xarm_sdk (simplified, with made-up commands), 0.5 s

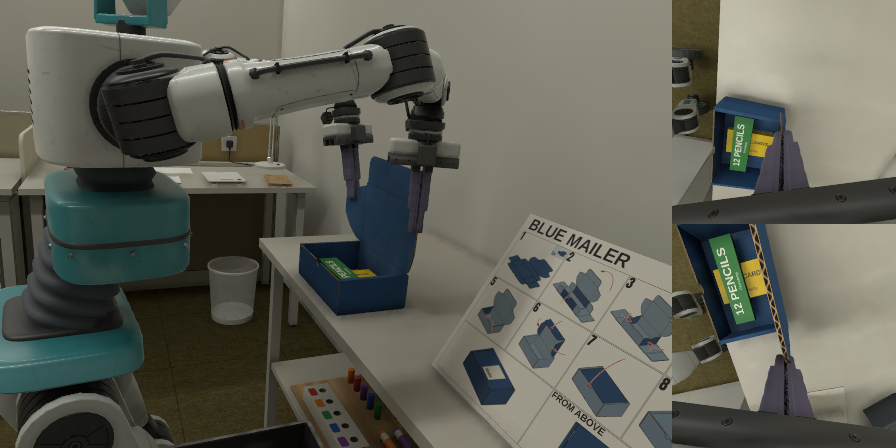R 564 -118 190, -3 -6 -100, 87 -50 0, 2. L 604 170 191, 6 -24 -97, 97 23 0, 2. Base. Camera -80 -858 447, 51 82 -27, 86 -51 8
right.set_servo_cartesian([563.6, -118.4, 190.0, 179.9, 4.0, 60.2])
right.set_gripper_position(13)
left.set_servo_cartesian([604.1, 170.4, 190.9, 179.9, 14.2, 103.5])
left.set_gripper_position(13)
base.move(0.0, 0.0, 0.0)

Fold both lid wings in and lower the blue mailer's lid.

right.set_servo_cartesian([552.0, -108.1, 184.9, 180.2, 4.2, 38.3])
right.set_gripper_position(0)
left.set_servo_cartesian([587.9, 163.5, 185.7, 180.1, 14.1, 125.9])
left.set_gripper_position(0)
base.move(0.1, 0.0, 0.0)
